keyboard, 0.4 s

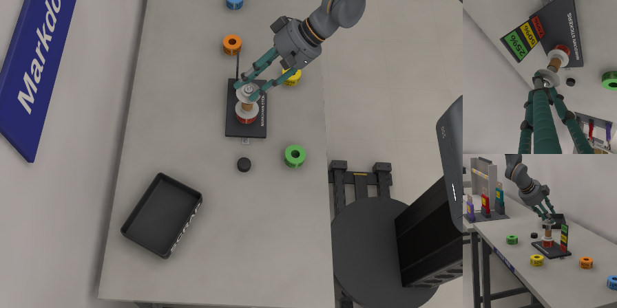R 54 929 638, -65 74 -19, 71 67 21, 43. Camera 1902, 1 90 44, 100 -2 0

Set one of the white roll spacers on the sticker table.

> d48 r42 s8 e2 x5
